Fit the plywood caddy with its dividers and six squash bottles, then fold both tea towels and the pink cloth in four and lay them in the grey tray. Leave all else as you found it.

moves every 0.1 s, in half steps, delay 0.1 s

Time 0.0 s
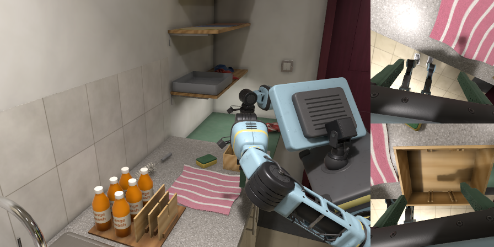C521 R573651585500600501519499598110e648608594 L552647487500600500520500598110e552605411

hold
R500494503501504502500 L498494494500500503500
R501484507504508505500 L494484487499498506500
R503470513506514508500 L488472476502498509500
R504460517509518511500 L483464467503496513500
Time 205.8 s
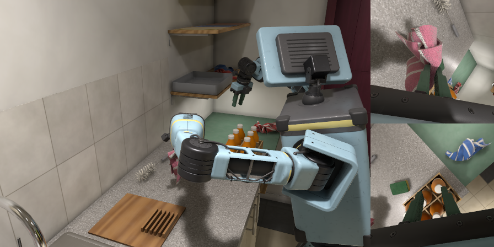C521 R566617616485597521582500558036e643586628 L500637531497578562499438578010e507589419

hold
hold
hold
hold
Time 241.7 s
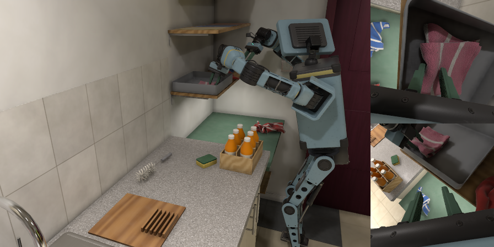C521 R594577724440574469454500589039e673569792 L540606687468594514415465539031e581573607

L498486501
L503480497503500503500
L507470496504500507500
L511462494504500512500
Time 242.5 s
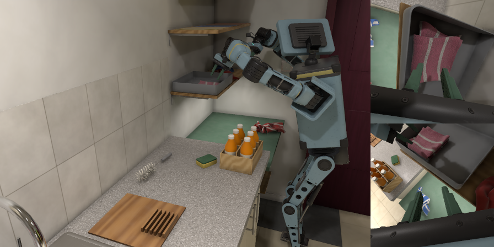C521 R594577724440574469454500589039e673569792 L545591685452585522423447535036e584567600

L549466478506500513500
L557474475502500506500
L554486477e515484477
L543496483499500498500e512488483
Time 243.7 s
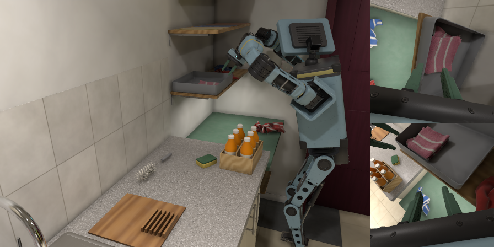C521 R594577724441574469454500589039e674569792 L559586678448582524425443534036e588563591

B468503500
B456504500
B452504500
B457503500
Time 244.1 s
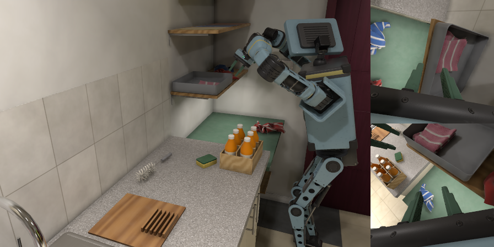C521 R609577715440574469453500588039e689569784 L574585670448582524425443534036e603563583

B470502500
L488506507
hold
hold
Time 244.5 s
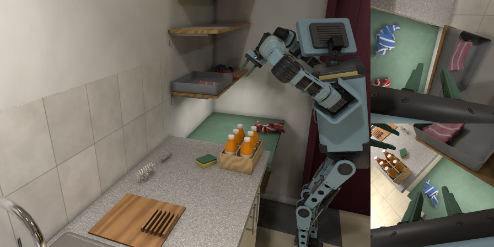C521 R616577712440574469454500589039e696569780 L581585666448582524425443534036e610563579

hold
hold
hold
hold
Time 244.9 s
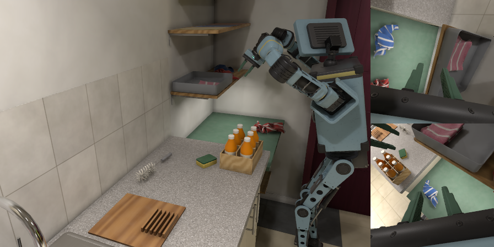C521 R616577712440574469454500589039e695569780 L581585666448582524425443534036e610563579

hold
hold
hold
R506518498502498499500 L512514496499500498500
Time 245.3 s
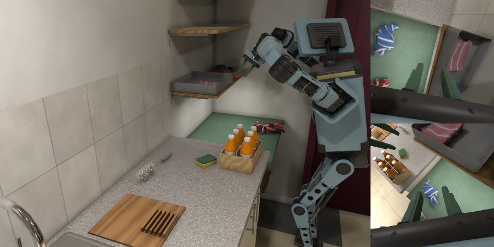C521 R615577712441574469454500589039e695569780 L580586667448582524425443534036e610563579

R509540498503494495500 L522532492499500496500
R510562500505490491500 L532552489496500493500
R513576500508488488500 L541562487495500491500
R516588500510486487500e497530513 L550574485496500488500
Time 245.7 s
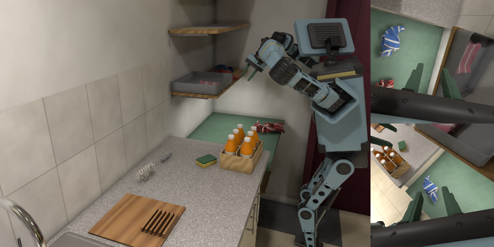C521 R618589712447579468448499585039e695574782 L587595664452585522423447535036e609567577

R520594499510484487500e499528511 L554578484496500488500
R520596499510484487500 L554580481493500488500
R520596499510484487500 L551582484496500488500e495518491
R518596500510484487500 L543584493500500490500e492522494
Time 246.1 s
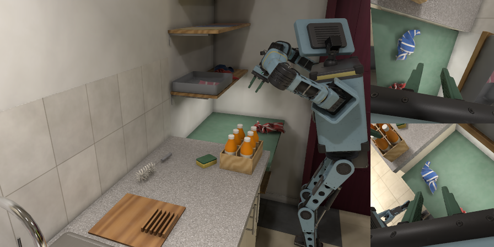C521 R622610712459586469438499579039e694581784 L598613660459589519419455537036e607571574

R519596498510484487500 L534588501502500493500
R516600497510486487500 L526594507503500495500
R513592497508486491500e491532502 L520590512506500495500
R512594498506488495500e494534502 L519594513506500495500
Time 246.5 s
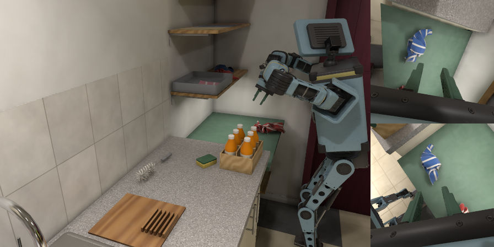C521 R625631711470591471430500571039e691589785 L604632661463591521417458535036e603579575

R510596497505488496500e494542505 L519592513507500496500
R510598497505488496500e490548503 L520594512507500496500
R509594495503488497497e492542499 L519592513509500498500
R509594495503488497500e492542499 L519592513509500498500
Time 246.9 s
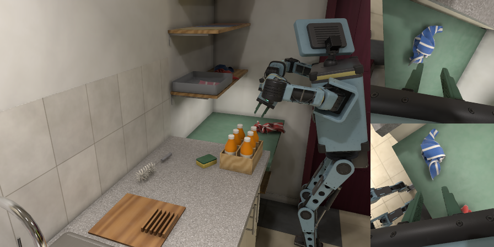C521 R627652710475592471423500564038e689598786 L609652664465590526415458533036e600589579

R510594497503488497500e492544496 L519592513507502496500
R509586498503490497500e491542495 L517584512506502498500
R505566496503492497500 L513566510506500498500
R507552496503494497500 L512552506
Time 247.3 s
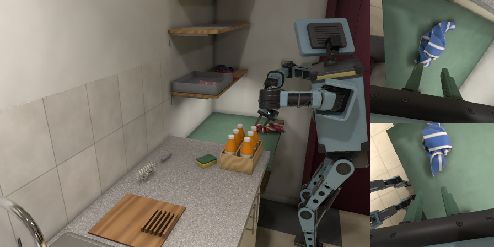C521 R629670710480594471419500558036e687607785 L613670667468589531415458531036e597601582

R503532497502496499500 L507532505503500500500
R503516500 L504514502
hold
R500500500 L500500500
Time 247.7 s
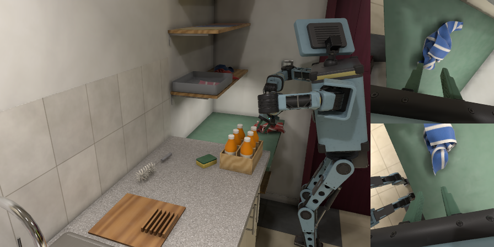C521 R630674709481594472418500557036e687609784 L614674667467589532415458530036e597605583

hold
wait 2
L497500500
R499500498
hold
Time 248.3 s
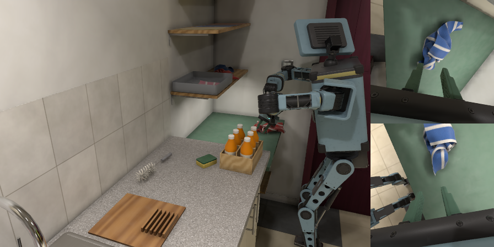C521 R630674709481594472418500557036e687609784 L613674667468589532415458531036e597605583

hold
hold
R495514497
R491530492502500499500
R487546487503500497500
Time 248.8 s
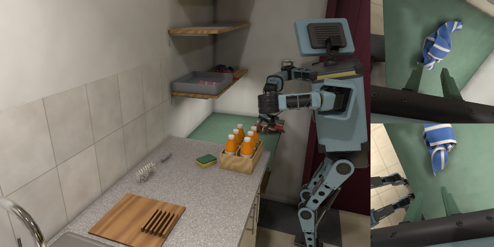C521 R629676709481594472418500557036e685611783 L613674667467589532415458531036e597605583

R482556484506500498497
R481566480506500498500e463528468
R480570478506502498500e463530463
R482564481505502496500
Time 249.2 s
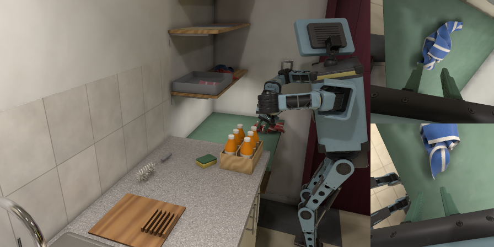C521 R625689705483595475418500557033e678617777 L613674667467589532415458531036e597605583

R485554484505502496500
R488538489
R492526494
R495512497
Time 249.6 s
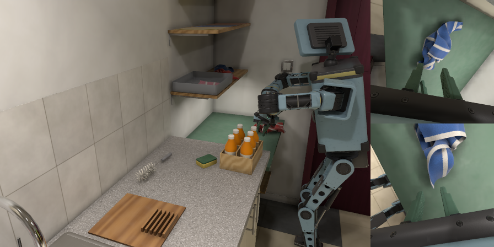C521 R622699702485596478418500558033e674623772 L613674667467589532415458531036e597605583

hold
R500500500502500499500
hold
hold
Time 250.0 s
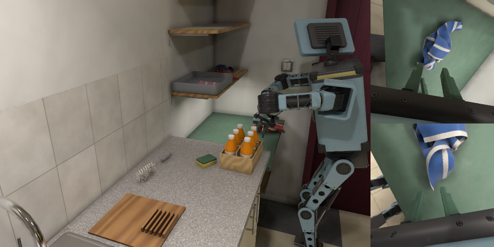C521 R621700702485597479418500558033e673623771 L613674667467589532415458531036e597605583

R499514496
R495528491
R496540488
R497542490500500500497
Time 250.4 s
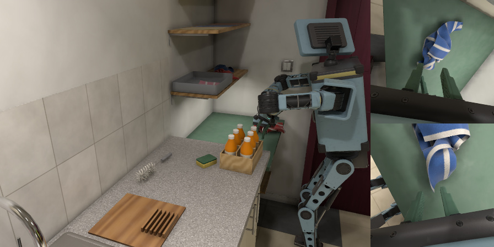C521 R621704701485597479418500558033e672626769 L613674667468589532415458531036e597605583

R498538491
R496526493500500503489
R497514497
R499508498500500500500
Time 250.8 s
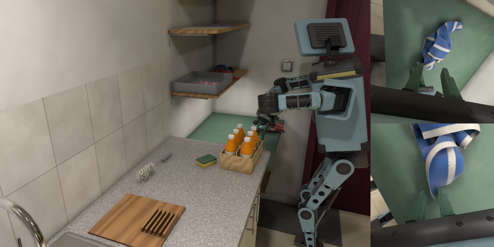C521 R620711699485597479418500558020e672630767 L613674667467589532415458531036e597605583

hold
hold
hold
R500500500500500500490
hold
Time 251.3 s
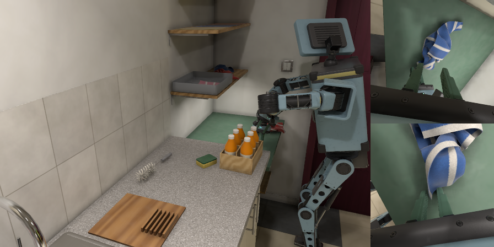C521 R620712699485597479418500558020e672630766 L613674667467589532415458531036e597605583

hold
hold
R500500500500500500495
R500500500500500500495
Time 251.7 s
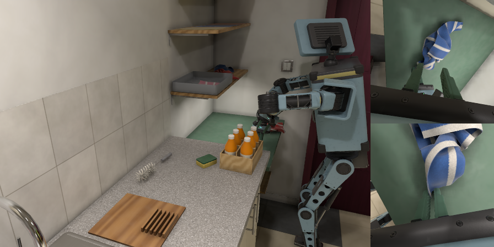C521 R620712699485597479418500558003e672630766 L613674667467589532415458531036e597605583

hold
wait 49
R501484502e497484505 L501496502503500497500
R503466503 L501492502506500495500
R502448506 L503490500508502494500
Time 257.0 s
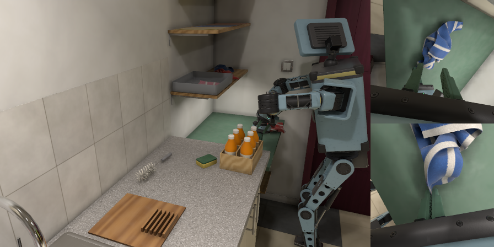C521 R620710699485597479418500558002e671628768 L613674668469589533414459530036e597605582

R505436506 L506488501508502491500
R506426511 L507486502510502490500
R511424514503500500500 L508486504512502490500
R512422518505498503500e511446522 L508486504514502489500
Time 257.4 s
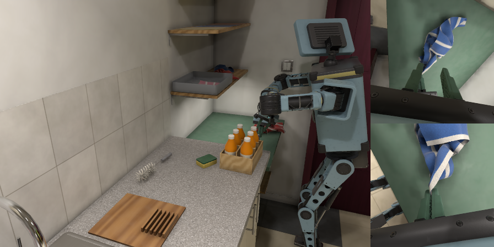C521 R621696701485597479418499558002e673619772 L614671668475588539412462529036e599605576

R516422520508496504500 L507486502514500489500
R516422523508496504500 L507486505512500490500
R517424525508496504500 L508488506511502488500
R519424526509496505500 L508488506512504490500
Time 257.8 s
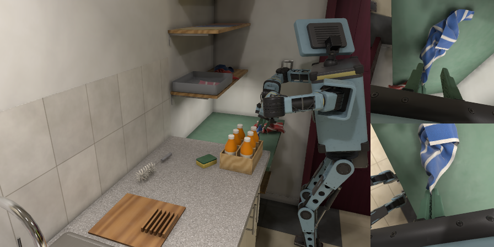C521 R625679705482597484417494556002e677608777 L616668669482586548409467526036e601605570

R517424525509496505500 L506488508512502490500
R517424525508496504500e523446515 L509490511512502490500
R517424525508498504500 L509492514514502491500
R517424525509498505500 L509494514514502491500
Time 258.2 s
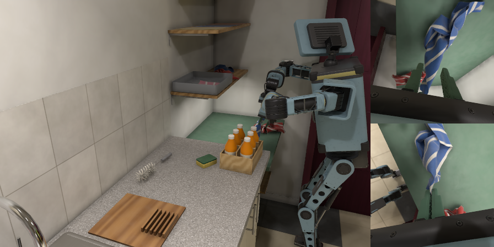C521 R629662711479597490416487553002e682597781 L618665671490582556407472525036e602606567

R516424523509496505500 L509494514514504491500e506502488
R516422523509496505500 L509492514514504491500e504500489
R516422523512496506500 L507492512512502490500
R515424524512498506500 L510494512514502489500
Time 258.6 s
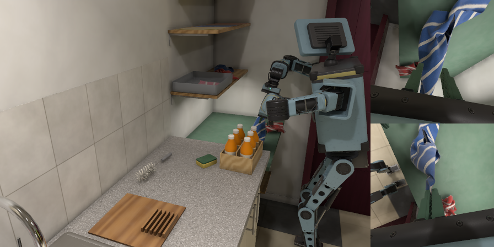C521 R633645716475597496416480550002e688588783 L620664674497577564406476524036e603607565

R513420523511498507500 L509490514515504490503
R513422523512498506500e527454501 L509492514514504491500
R513422523513498507500e527452499 L509492514514502491500
R513420523513498507500e527456499 L509492514514502491500
